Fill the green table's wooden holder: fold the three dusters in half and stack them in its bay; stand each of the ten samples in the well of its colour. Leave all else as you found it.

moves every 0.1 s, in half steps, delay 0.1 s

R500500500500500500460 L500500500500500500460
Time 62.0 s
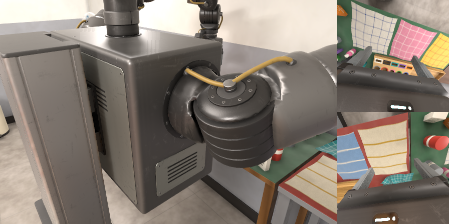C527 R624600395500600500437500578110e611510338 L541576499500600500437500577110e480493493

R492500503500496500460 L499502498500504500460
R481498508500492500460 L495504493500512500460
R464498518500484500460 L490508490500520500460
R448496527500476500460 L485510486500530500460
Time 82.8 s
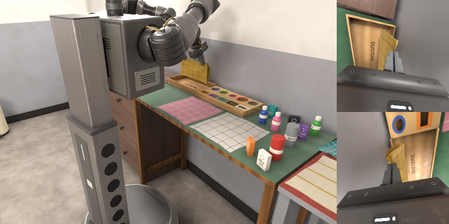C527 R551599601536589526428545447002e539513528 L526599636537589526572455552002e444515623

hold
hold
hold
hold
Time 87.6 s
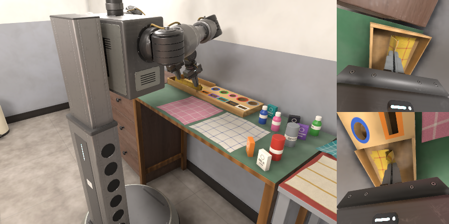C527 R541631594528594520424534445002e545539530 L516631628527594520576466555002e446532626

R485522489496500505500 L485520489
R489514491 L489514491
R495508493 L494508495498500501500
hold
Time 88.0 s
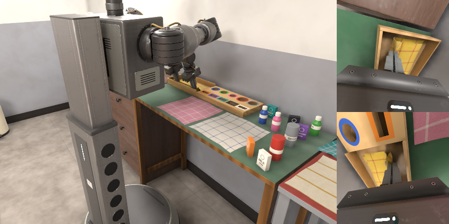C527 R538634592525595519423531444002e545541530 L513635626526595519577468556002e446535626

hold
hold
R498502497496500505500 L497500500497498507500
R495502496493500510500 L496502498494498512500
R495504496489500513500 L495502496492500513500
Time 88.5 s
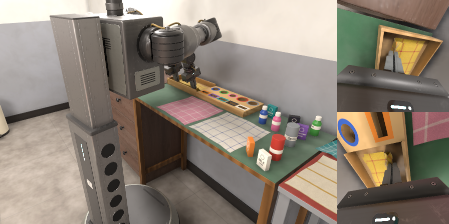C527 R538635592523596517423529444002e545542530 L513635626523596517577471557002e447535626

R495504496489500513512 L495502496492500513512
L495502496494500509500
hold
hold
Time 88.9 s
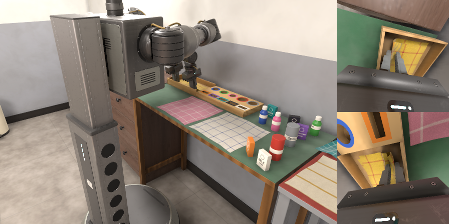C527 R537635591517598512421521442014e544543530 L512635626517598513579479558014e449535625

hold
hold
hold
hold
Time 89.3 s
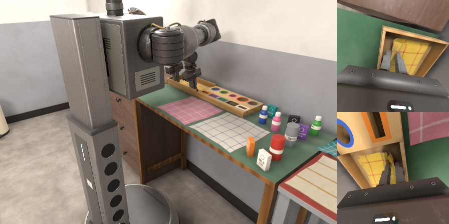C527 R537635591517598512421521443014e544543530 L512635625516598513579479558014e449535625

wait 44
R500494497 L500494500
R500488497 L499488498
R498478497 L496478498
R495468496498500501500 L495468496500502500500
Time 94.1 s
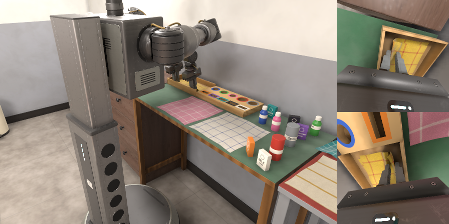C527 R537634591517598512421521443014e545542530 L512634625516598513579479558014e449534625

R493458493497500502500 L494456495498502501500e490464500
R493448493498500504526 L493448493497500502526e493460497
R490442485496500505500 L488444486496500505500e492456496
R489440478496500508500e512440486 L487440478495500506500
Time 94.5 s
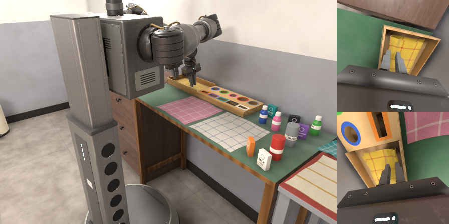C527 R536627590516598511421519442018e546537530 L511627624516598512579480557020e447528625

R490440455493500510500e524428475 L490440455494500509500
R494442433493500510500e536422464 L494442433493500510500
R498452425491500509500e541440461 L498452425493500510500
R500466434495500506500e538460463 L500464434494500509500
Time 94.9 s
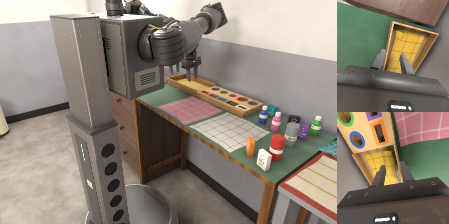C527 R534615582510599507420513442040e550524525 L509615617511599508580487558040e448520623

R499480461496500505500 L499480461
hold
hold
hold
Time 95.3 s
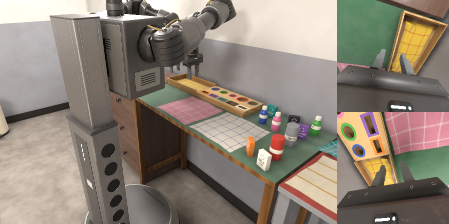C527 R534611573507600505419509441040e555519520 L509611608507600506581491558040e450516620

L502500499
R500500497
hold
L503500498
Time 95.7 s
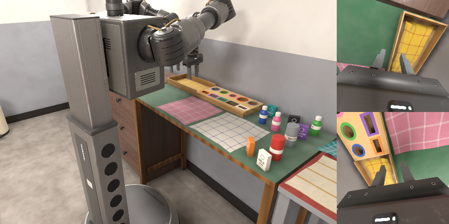C527 R534611574507600505419508441040e555519520 L509611608507600505581491558040e451516620

hold
hold
hold
R504500475498500501500 L501500474498500501500
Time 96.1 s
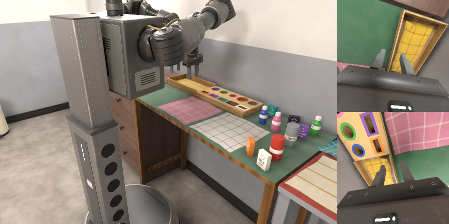C527 R534611574507600505419508441040e555519520 L509611608507600505581491558040e451516620

R506500447 L503500446
R512502413498500504500 L508502411497500502500
R516506391498500504500 L513506390496500505500
R516510381496500505500 L514510382496500505500
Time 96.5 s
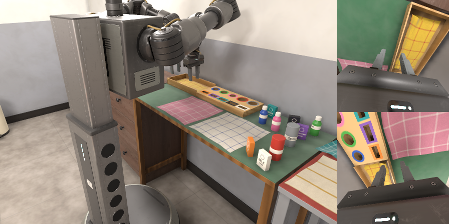C527 R535611565506600504419507441040e561519515 L510611599506600504581492559040e454516618

R512514386496500505500e560502433 L512514386496500505500e566506455
R509516393496500505500e554502435 L509516393496500505500
R507520397496500505500 L509520398
R509526398 L510526400497500502500
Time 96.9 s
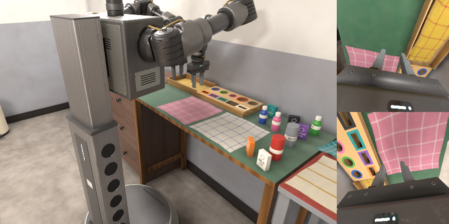C527 R537613543503600502419504441040e573519502 L512613577503600502581497559040e467517610

R507536399497500502500 L512534403497500502500
R506550402497500502500 L513548407
R505562410 L511562416498500501500
R503568432497500502500 L506568437498500501500
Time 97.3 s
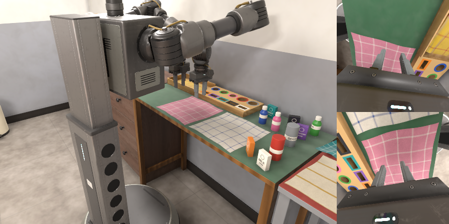C527 R539622521501600501419501441040e583527489 L514621556501600500581499559040e481526598

R503564459 L505564459
R500558483e506548498 L503558483e517542486
R499552496e501540504 L499552496e510534490
R498540501 L498540501500500500500
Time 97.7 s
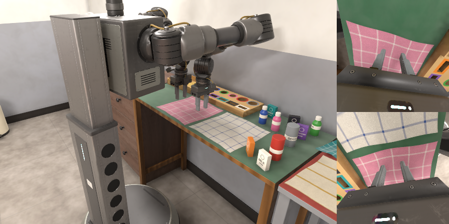C527 R539633514500600500419500441040e585536487 L515632549500600500581500559040e486534594

R500528500 L500528500
R500514500 L500514500
hold
hold
